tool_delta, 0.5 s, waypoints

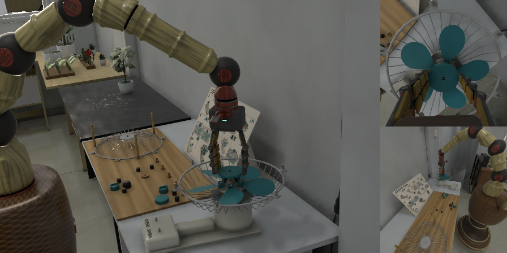R 68 548 1174, 0 100 0, 92 0 -39, 69. Base. Camera 1476, -3 33 94, 100 8 0

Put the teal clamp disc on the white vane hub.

R500500513500500500491 B500500500
